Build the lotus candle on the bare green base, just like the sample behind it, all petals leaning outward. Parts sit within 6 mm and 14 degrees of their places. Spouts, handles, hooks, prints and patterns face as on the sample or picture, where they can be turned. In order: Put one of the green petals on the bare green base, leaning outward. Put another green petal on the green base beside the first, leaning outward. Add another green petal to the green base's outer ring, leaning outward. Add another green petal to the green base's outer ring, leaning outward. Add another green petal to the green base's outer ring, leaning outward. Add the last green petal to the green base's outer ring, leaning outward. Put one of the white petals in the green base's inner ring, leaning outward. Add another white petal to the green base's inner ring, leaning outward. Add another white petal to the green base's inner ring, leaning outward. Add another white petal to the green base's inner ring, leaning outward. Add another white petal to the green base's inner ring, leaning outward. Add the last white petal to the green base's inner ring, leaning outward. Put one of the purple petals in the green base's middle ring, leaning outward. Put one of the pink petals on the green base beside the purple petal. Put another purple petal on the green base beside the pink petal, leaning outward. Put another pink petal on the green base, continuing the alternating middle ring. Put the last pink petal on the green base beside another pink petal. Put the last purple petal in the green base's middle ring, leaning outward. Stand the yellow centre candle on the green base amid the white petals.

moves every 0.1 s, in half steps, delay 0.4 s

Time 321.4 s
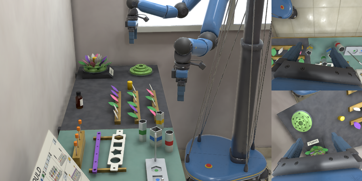C524 R493661815500600500483500401094e568619837 L548674637500600500483500401094e587631705

hold
B501502500
B502507502
B504515504
B506522505
L498506492 B508529507
B510536509
B511542510
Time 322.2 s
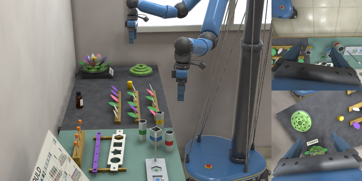C524 R492661813500600500483500401094e567619835 L548673635500600500483500401094e586631704

B513546511
B514550512
B515554513
B515557514
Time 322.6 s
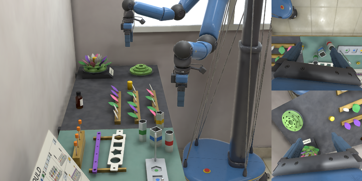C524 R486661796500600500486500401094e561619822 L545674620500600500486500401094e583631691

B515560515
B516561515
B517562515
B517561514
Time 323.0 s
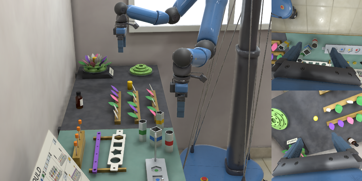C524 R476661769500600500489500401094e551619798 L542674595500600500489500401094e577631668

B516560514
B515557514
R502498503 B514555514
B513550512
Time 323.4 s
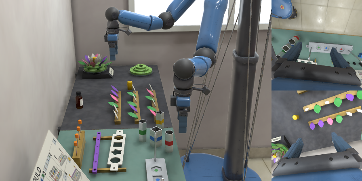C524 R466661734500600500494500400094e539619769 L540674564500600500494500400094e572631640

B513546511
B511541510
B510535509
B508529507
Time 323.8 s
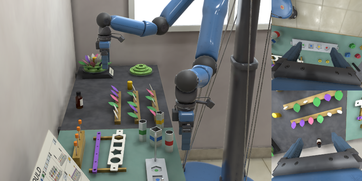C524 R458661703500600500498500400094e530619740 L539674536500600500498500400094e568631613

B506522505
B504515503
B502507502
hold
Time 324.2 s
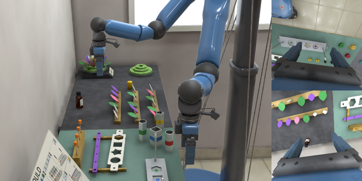C524 R453661681500600500501500400094e524619719 L540675516500600500501500400094e566631593

hold
hold
hold
hold
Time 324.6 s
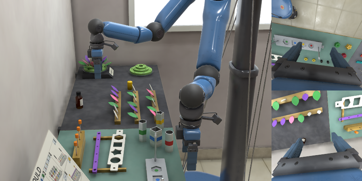C524 R452661674500600500502500400094e521619711 L540675510500600500502500400094e565631585

hold
R506506515500500500463
R514512536
R523522563
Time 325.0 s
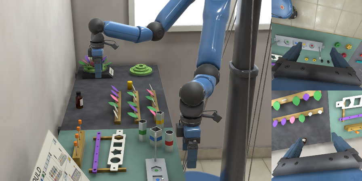C524 R452661676500600500502500400094e522619711 L540674512500600500502500400094e565631586

R534532585
R544538597501500502500
R550540600
R558542598501500502500
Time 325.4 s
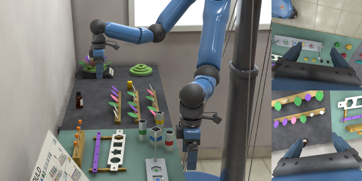C524 R454663680500600500502500400091e523621713 L540674511500600500502500400094e565631585

R562544593
R567544590501498502500
R573544587
R576548581
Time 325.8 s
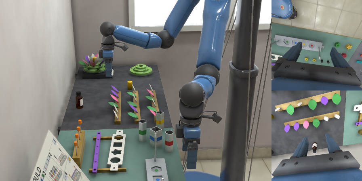C524 R464672702499600500502500400057e535633725 L540674511500600500502500400094e565631585

R570556570
R551572551501500502500
R532582530
R515568514
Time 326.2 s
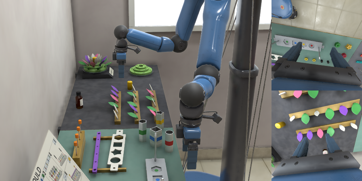C524 R479681721498600500503500400057e554642735 L540674511500600500502500400094e565631585

R505546504
R500524500
hold
hold
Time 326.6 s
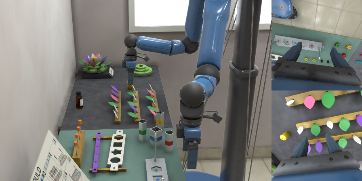C524 R490697731497600500503500400057e570645740 L540674511500600500502500400094e565631585

hold
hold
hold
R498498501
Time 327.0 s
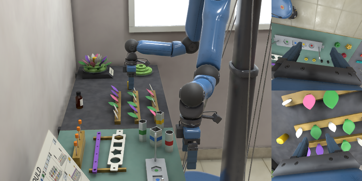C524 R490702731497600500503500400057e571645740 L540674511500600500502500400094e565631585

hold
hold
hold
R502516503
R502536503
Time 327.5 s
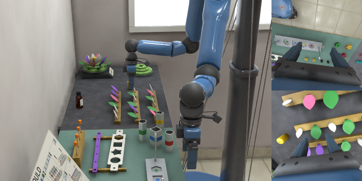C524 R490702731497600500503500400057e571645740 L540674511500600500502500400094e565631585

R504548502
R501552502
R501542502
R500524500
